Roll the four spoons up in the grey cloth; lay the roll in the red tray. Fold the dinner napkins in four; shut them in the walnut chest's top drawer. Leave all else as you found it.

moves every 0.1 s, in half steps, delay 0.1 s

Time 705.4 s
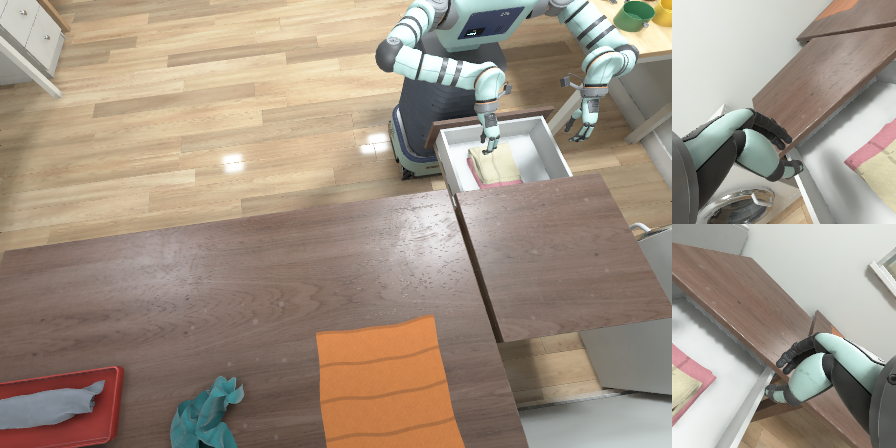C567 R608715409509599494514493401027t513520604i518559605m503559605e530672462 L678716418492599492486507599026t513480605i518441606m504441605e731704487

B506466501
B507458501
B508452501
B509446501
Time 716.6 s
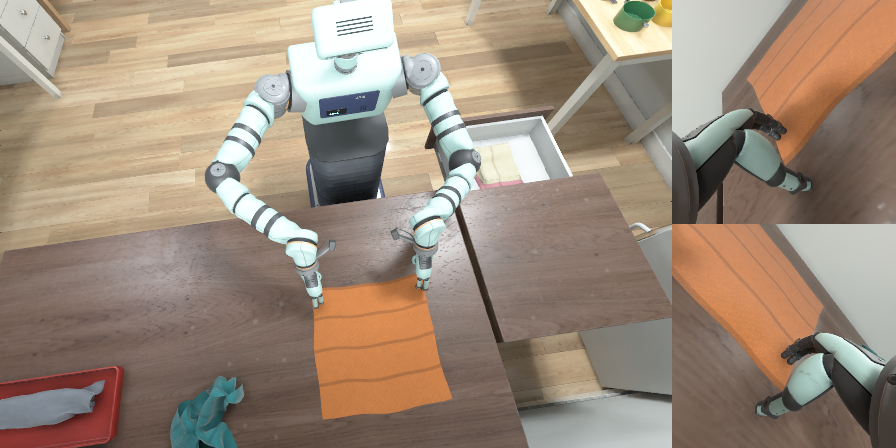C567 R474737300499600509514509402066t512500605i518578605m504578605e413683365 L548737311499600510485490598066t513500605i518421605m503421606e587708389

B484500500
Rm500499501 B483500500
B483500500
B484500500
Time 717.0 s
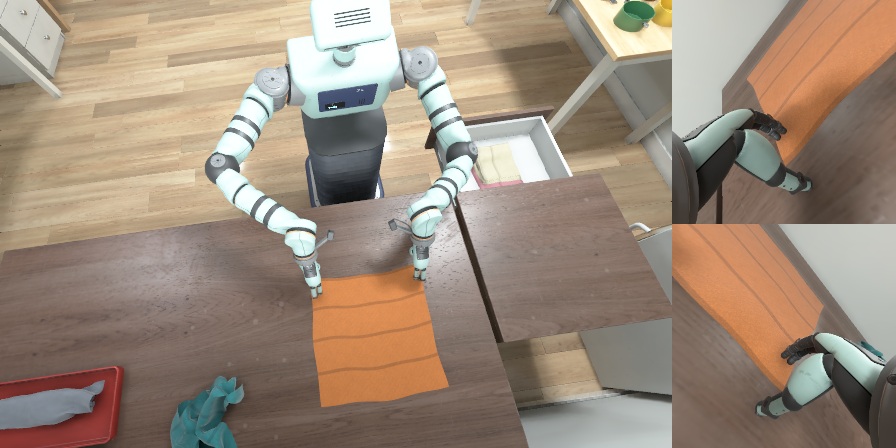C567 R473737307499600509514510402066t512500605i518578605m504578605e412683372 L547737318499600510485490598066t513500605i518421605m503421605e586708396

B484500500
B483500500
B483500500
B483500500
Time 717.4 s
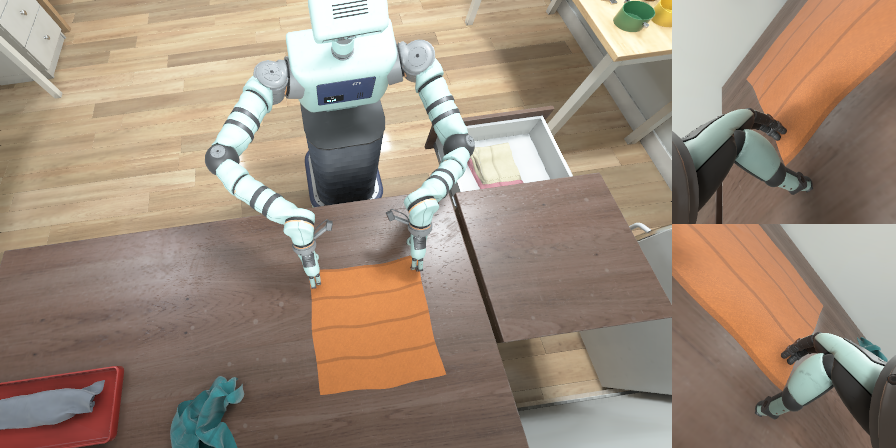C567 R472737314499600509514509402066t512500605i518578605m504579605e411683380 L546737326499600510485490598066t513500605i518421605m503421605e585708404

B483500500
B483500500
B483500500
B483500500
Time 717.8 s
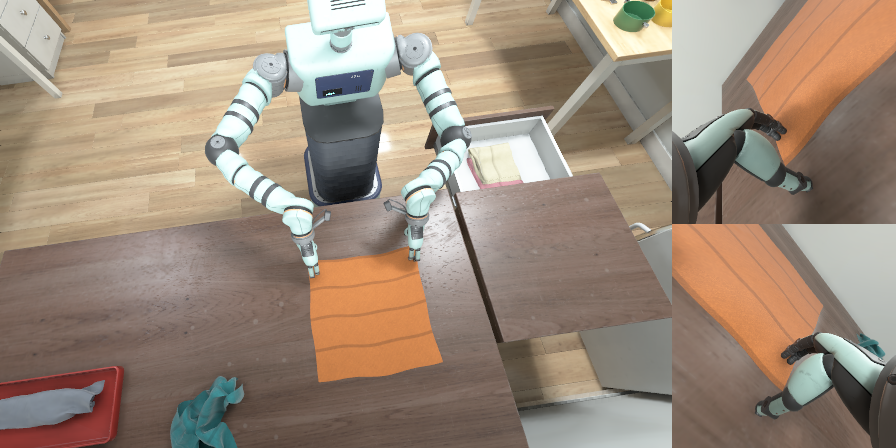C567 R471737322499600509514509402066t512500605i518578605m504579605e410683387 L545737333499600510485490598066t513500605i518421605m503421605e583708411

B484500500
B484500500
B484500500
B485500500
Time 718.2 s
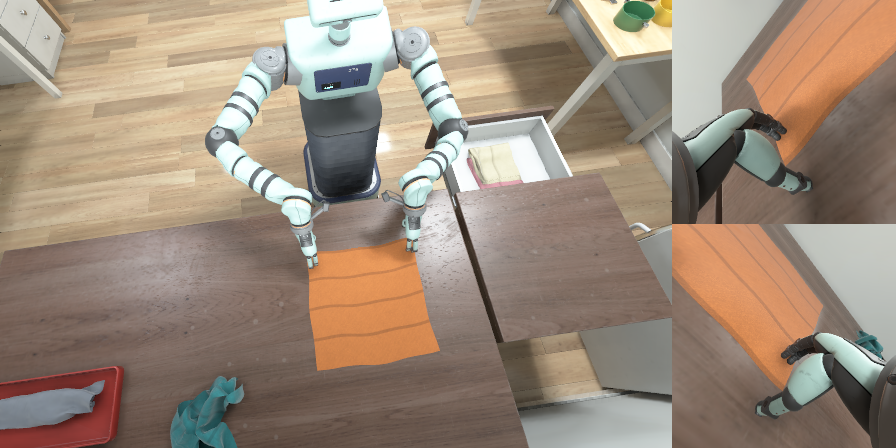C567 R469737329499600509514509402066t512500605i518578605m504579605e409683394 L544737340499600510485490598066t513500605i518421605m503421605e582708418

B485500500
B486500500
B486500500
B487500500
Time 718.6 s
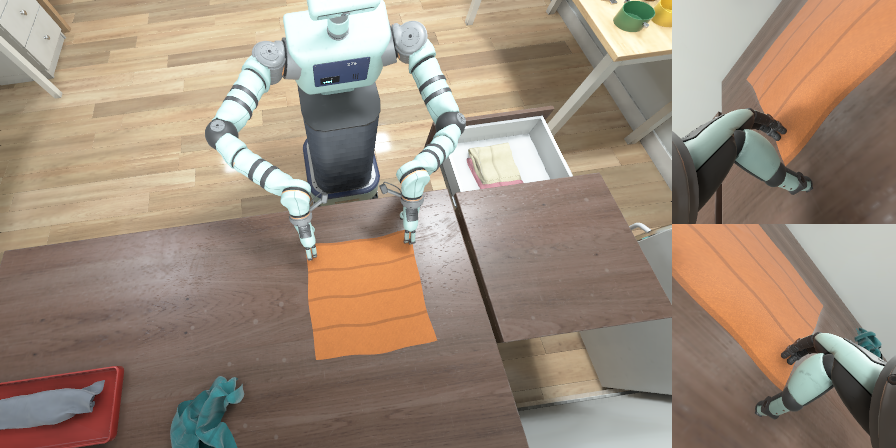C567 R468737335499600509514509402066t512500605i518578605m504579605e408683401 L543737347499600510485490598066t513500605i518421605m503422605e581708425

B487500500
B488500500
B488500500
B489501500
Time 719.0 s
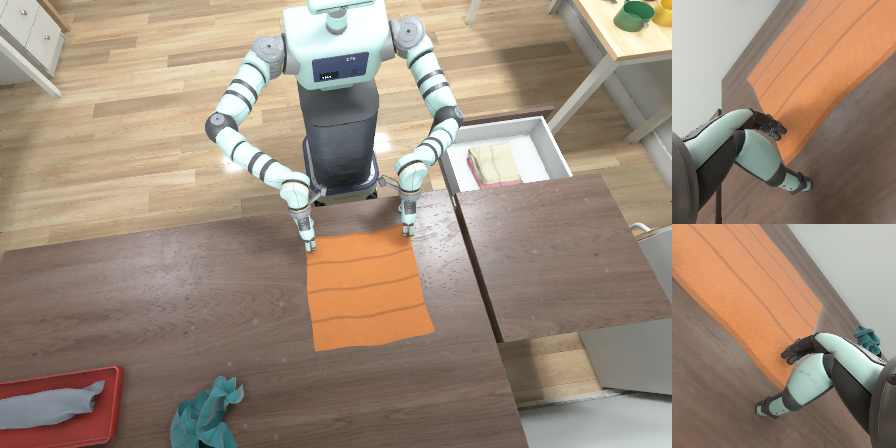C567 R468737341499600509514509402066t512500605i518578605m504579605e407683407 L542737352499600510485490598066t513500605i518421605m503422605e580708430

B490501500
B491500500
B491500500
B492500500
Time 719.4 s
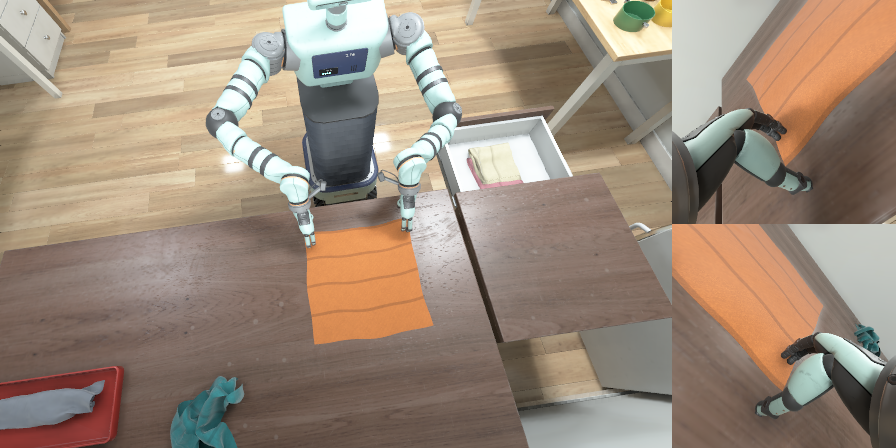C567 R467737345499600509514509402066t512500605i518578605m503579605e406683411 L541737357499600510485490598066t513500605i518421605m503422605e580708435

B493500500
B494500500
B495500500
B496500500
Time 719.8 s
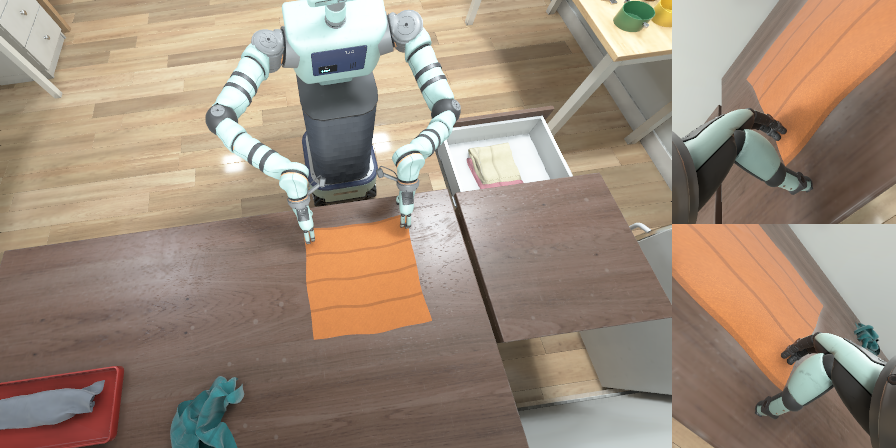C567 R467737348499600509514509402066t512500605i518578605m503579605e406683414 L541737360499600510485490598066t513500605i518421605m503422605e579708438

Rm500499500 B497500500
B497500500
Lm500500501
hold
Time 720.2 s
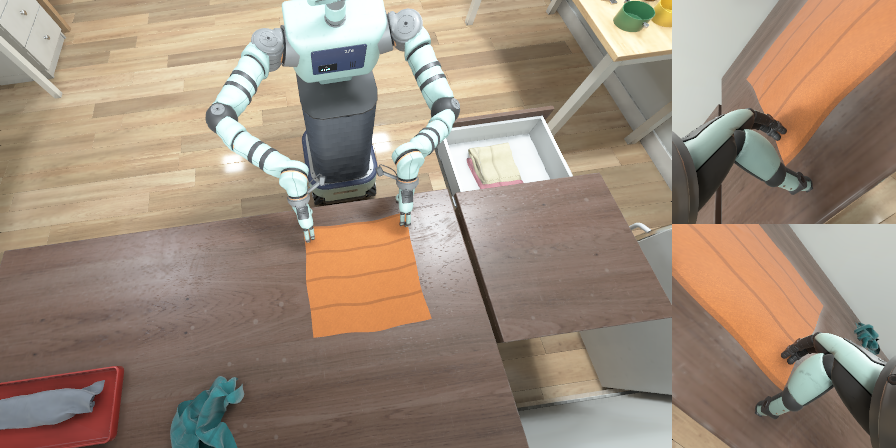C567 R466737350499600509514509402067t512500605i518578605m503579605e405683416 L541737361499600510485490598066t513500605i518421605m503421605e579708440

Lm500501500
hold
hold
hold
R501498507500500500500m500499501 L501498507500500500500
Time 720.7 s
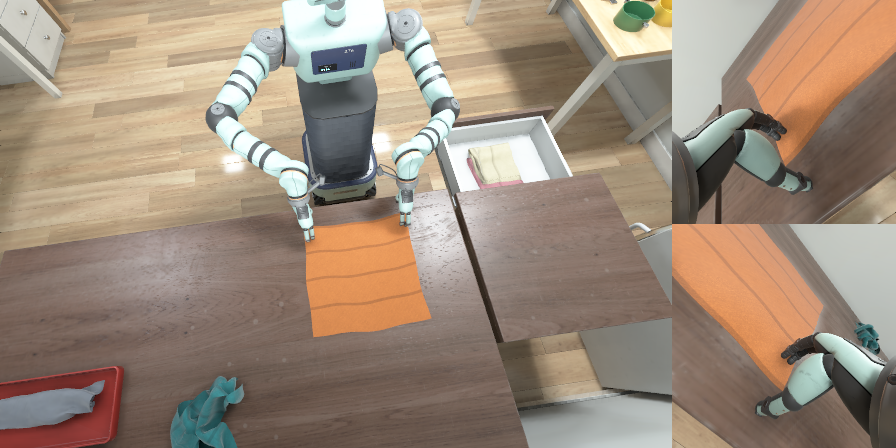C567 R466737350499600509514510402066t512500605i518578605m503579605e405683416 L540737361499600510485490598066t513500605i518421605m503421605e579708440

R499498514 L497498513
R497498521 L498498520
R496500527 L498498525
R497500528 L496500527
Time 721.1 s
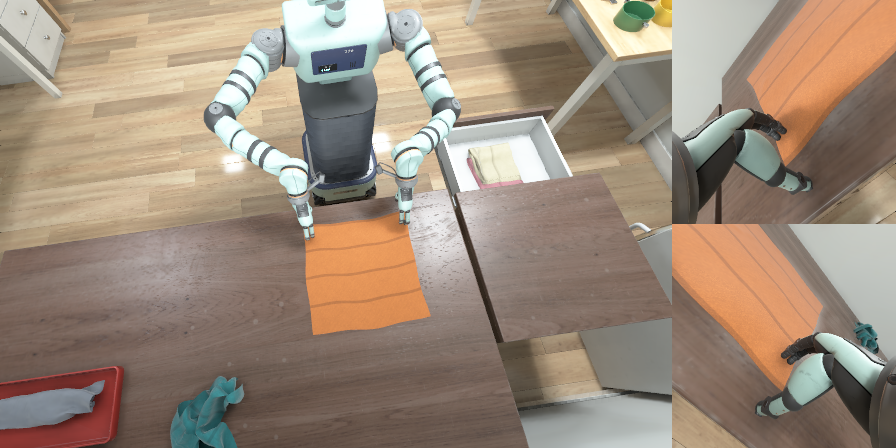C567 R466737352499600509514509401066t512500605i518578605m503579605e404682417 L540737363499600509485491598066t513500605i518421605m503421605e580709441

R496502529503500500500 L496500527
R496502529 L496500527
R496502527 L496502527
R498502525 L496500524
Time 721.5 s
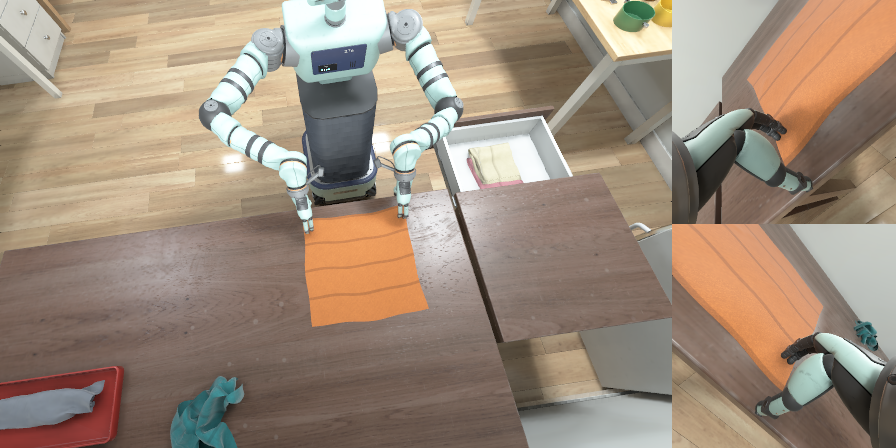C567 R465737358499600509515509401067t512500605i518578605m503579605e400682418 L539737369499600509485491599066t513500605i518421605m503421605e583711443

R496500524500500500500 L498498523500500500500
R497494518494500499500m500498500 L497494518496500501500
R499490514492500499500 L497488513490500500500
R497492513485500497500m500499500 L500490510483500498500
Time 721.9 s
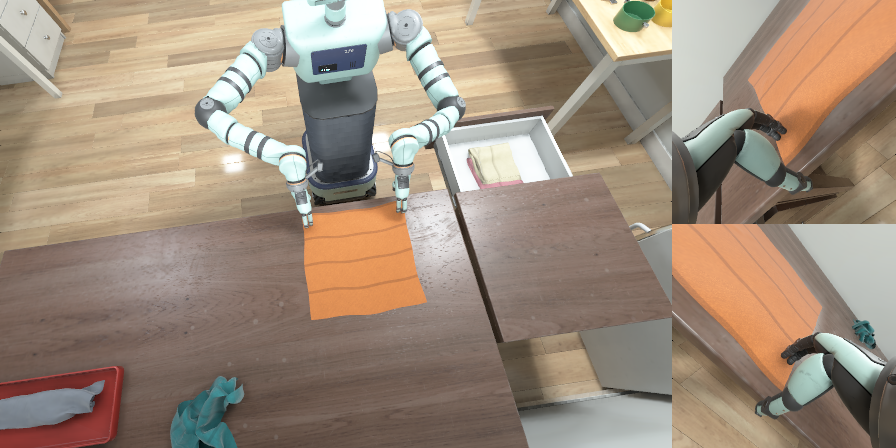C567 R465737362499600507515507401066t512500605i518578605m503578606e397681420 L539737373499600507485493599066t513500605i518421605m503422605e586712445

R496496511479500497500m500501500 L499496511479500497500m500499500
R498500510476500496500 L498500510476500496500
R498504510473500496500 L499504508473500496500
R498504510473500496500 L500506510473500496500
